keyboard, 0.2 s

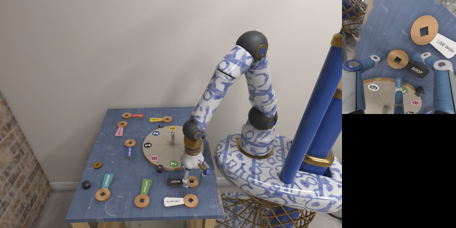R 68 740 594, 1 100 0, -100 1 -4, 72, tips 0 -44 146, 38 22 147, -38 22 147. Base. Camera 784, -1 58 82, 100 2 0

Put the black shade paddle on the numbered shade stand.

> d2 f22 w2
